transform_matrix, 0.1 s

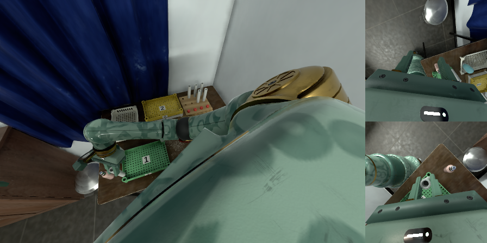R 364 66 171, -20 37 -91, 89 46 -1, 21. L 512 329 278, 8 -4 -100, 48 -87 7, 63. Base. Head -47 57. Camera 86 -51 703, 37 -40 -84, -74 -68 0
right matrix: -0.413 0.888 -0.201 0.364 0.807 0.459 0.371 0.066 0.421 -0.009 -0.907 0.171; gripper: 0.021
left matrix: 0.872 0.482 0.082 0.512 0.486 -0.873 -0.037 0.329 0.054 0.072 -0.996 0.278; gripper: 0.063
base: 0.000 0.000 0.000
head: -0.828 0.990

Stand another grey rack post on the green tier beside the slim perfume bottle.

right matrix: -0.424 0.884 -0.198 0.359 0.800 0.468 0.374 0.080 0.424 0.000 -0.906 0.160; gripper: 0.000
left matrix: 0.872 0.482 0.081 0.512 0.486 -0.873 -0.037 0.328 0.053 0.072 -0.996 0.278
